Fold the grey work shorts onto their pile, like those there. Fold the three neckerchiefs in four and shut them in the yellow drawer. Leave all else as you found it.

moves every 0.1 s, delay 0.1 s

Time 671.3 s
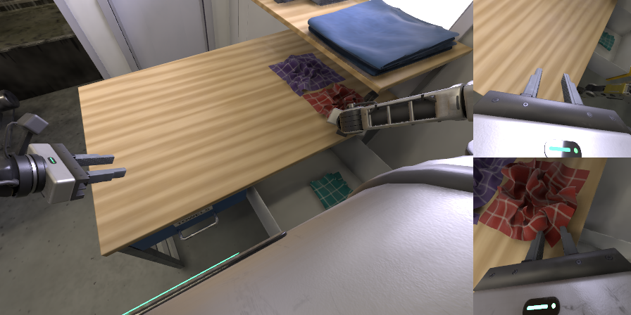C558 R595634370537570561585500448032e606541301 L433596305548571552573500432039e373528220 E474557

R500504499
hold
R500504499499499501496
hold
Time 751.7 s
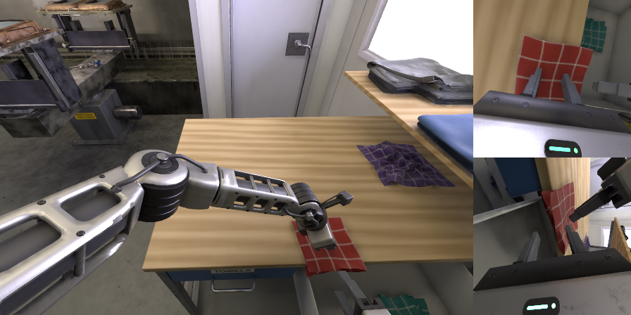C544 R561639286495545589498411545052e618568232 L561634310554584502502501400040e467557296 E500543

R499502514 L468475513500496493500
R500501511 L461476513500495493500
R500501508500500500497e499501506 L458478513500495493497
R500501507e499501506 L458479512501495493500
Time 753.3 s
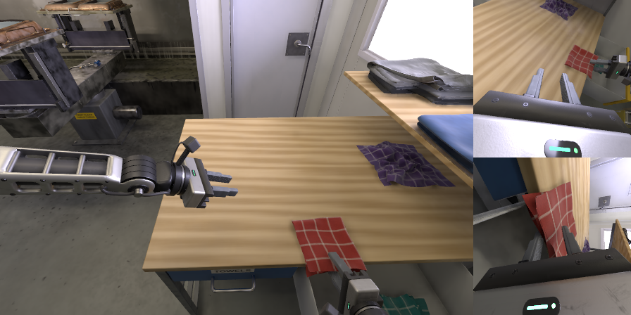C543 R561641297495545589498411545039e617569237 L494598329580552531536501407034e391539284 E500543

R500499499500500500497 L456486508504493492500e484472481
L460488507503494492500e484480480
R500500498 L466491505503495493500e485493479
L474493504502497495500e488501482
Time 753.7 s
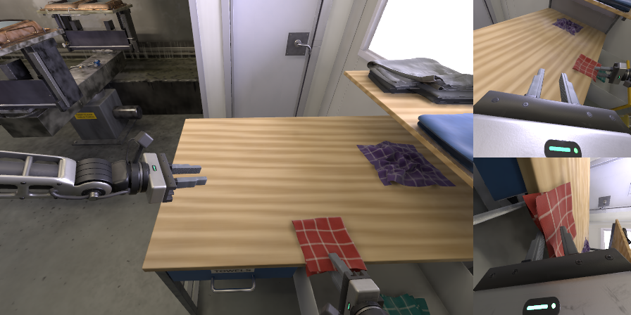C544 R561640297495545589498411545032e617569237 L476593332582540542545501411031e382529275 E500543

R500500499 L482496503501498497500
L491497502
L497500501
hold
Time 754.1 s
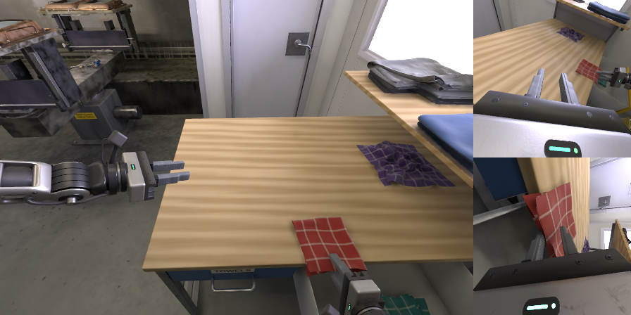C544 R561640297495545589498411545032e618569237 L467590333582534546548500413031e379529270 E500543

hold
R500500499500500500491 L500500500
R500500499500500500483
R500500498
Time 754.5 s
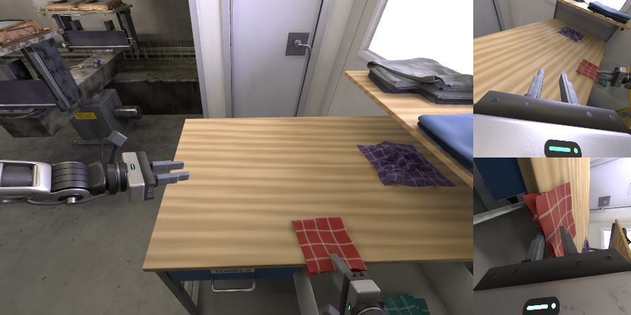C544 R561640297495545589498411545015e618569237 L467590334582535546548500413031e379529270 E500543

R500500498500500500494
R500500498
R501500498500500500495
hold
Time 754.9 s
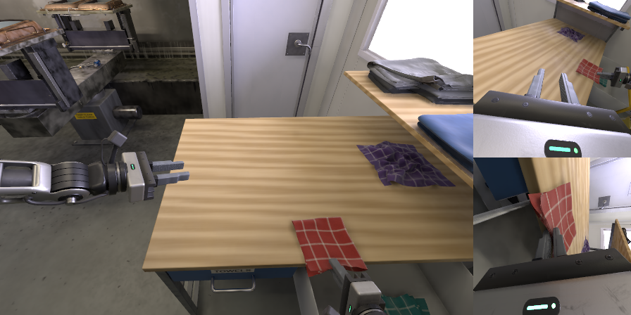C544 R561640296495545589498411545007e618569236 L467590334582535546548500413031e379529270 E500543

R500503497
hold
hold
hold
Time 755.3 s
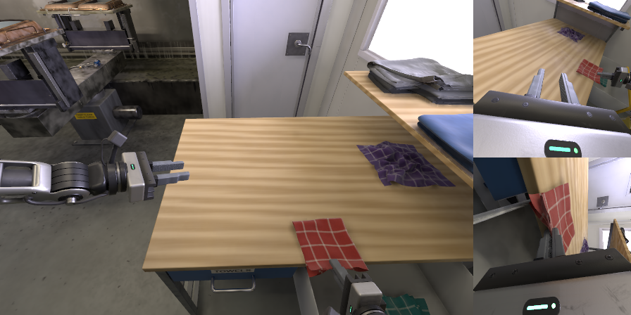C543 R561639296495544590497410544004e618569236 L467590334582535546548500413031e379529270 E500543

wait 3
R500500498498500500500
R500495498
R500489497497500500500
R501485496
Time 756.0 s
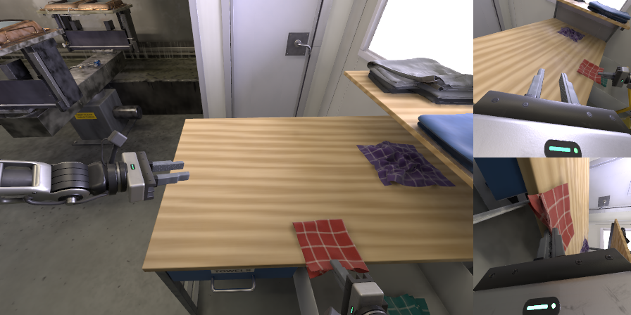C544 R561637295495546588497411546004e619567236 L467590334582535546548500413031e379529270 E500543

R502483492497498500500
R504482487496497500500
R506484482496497500500
R508487479496497500500
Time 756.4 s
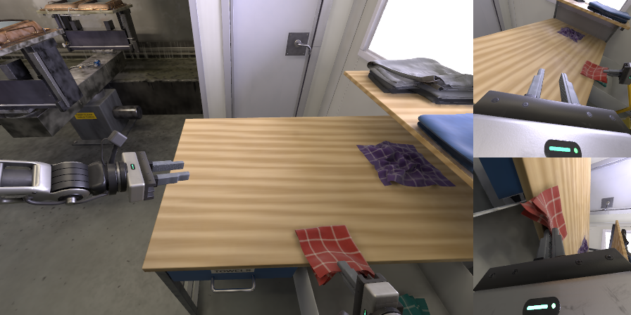C544 R562631291493550586496414550004e622560235 L467590334582535546548500413031e379529270 E500543

R510490478495498500500
R513493478494498500500
R516496477493498500500
R518497477492498500500
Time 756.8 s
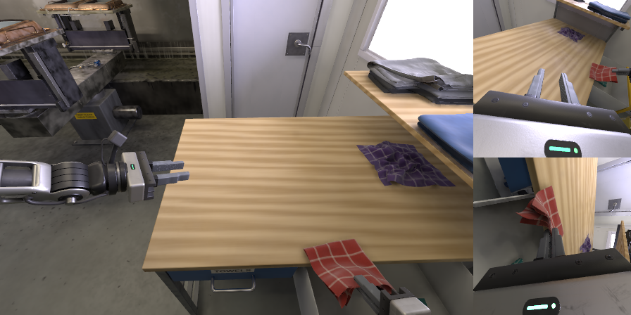C544 R567627281490557582494418557004e626549231 L467590334582535546548500413031e379529270 E500543

R516498480491499500500
R513500485491500500500
R509502491492503502500
R506502496494507504500
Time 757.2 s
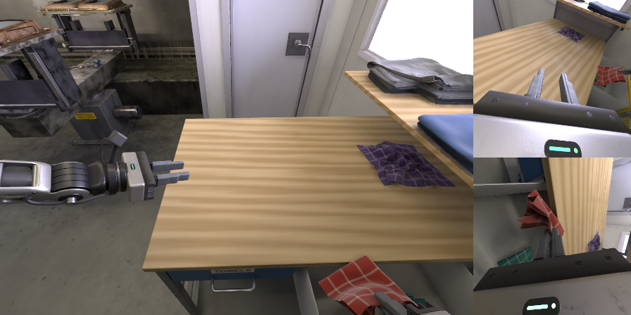C544 R573626273489567574494426567004e628537230 L467590334582535546548500413031e379529270 E500543

R504502499494509505500
R503503499493510505500
R503505499493510505500
R503506499494510505500
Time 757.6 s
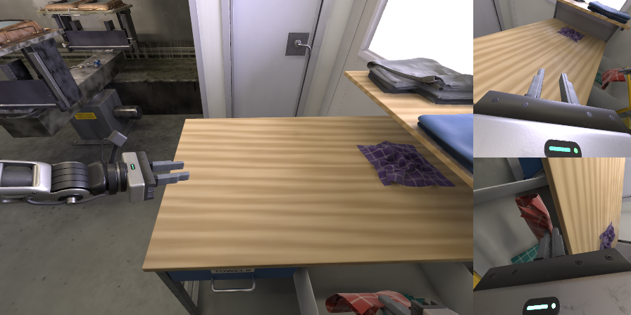C544 R575627273494573568509433573004e628535230 L467590334582535546548500413031e379529270 E500543

R502506499494510505500
R502506499494510505500
R502507499494510505500
R502507499493510505500
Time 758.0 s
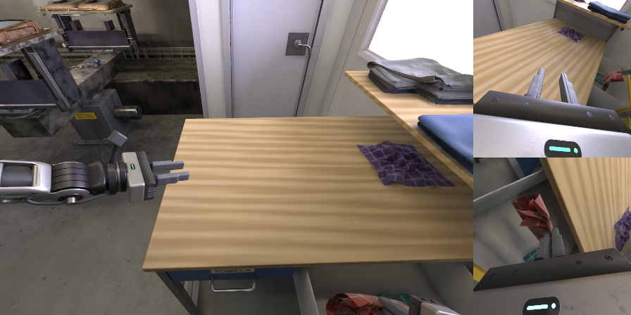C544 R576630272498578562525440576004e628536230 L467590334582535546548500413031e379529270 E500543

R502507499493510505500
R501508498494510505500
R501508498494510505500
R501508498493510505500
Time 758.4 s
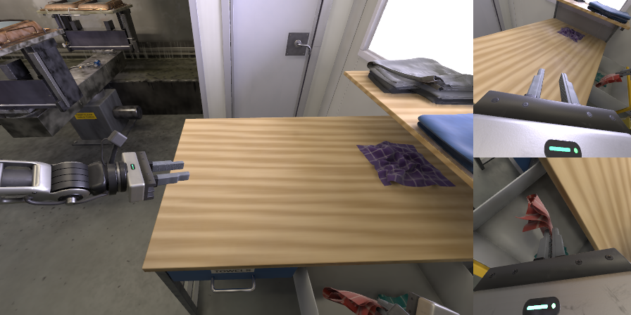C544 R576634271500584554540450577004e628537230 L467590334582535546548500413031e379529270 E500543

R502508499493510505500
R501508499494510505500
R501508499494510505500
R500507498494510505500
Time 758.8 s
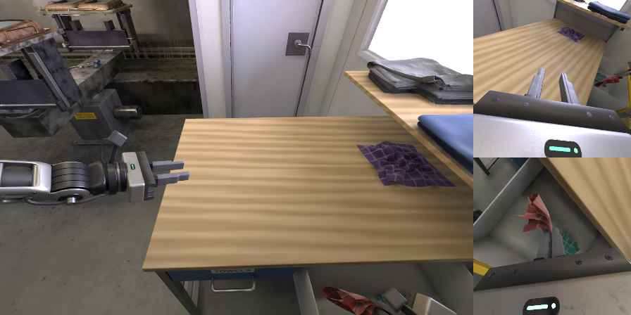C544 R577637271501589546555461574004e627539231 L467590334582535546548500413031e379529270 E500543

R500507498494511505500
R500507499494511505500
R500506499494511504500
R499506499495511503500
